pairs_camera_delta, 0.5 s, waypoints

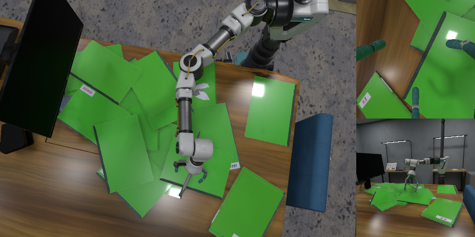R 36 301 1247, -20 63 75, 36 -66 66, 125, tips 0 -69 200, 61 35 199, -60 34 199. Base. Camera 1418, 1 -25 -97

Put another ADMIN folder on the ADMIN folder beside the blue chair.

position x=+0 y=+0 z=+0 rotation rx=-0.1 ry=+0.0 rz=+0.0 grip=+1 thumb thumb_x=+0 thumb_y=+0 thumb_z=+0 index index_x=+0 index_y=+0 index_z=+0 middle middle_x=+0 middle_y=+0 middle_z=+0 | base forward=+31 left=+14 turn_left=+1.5
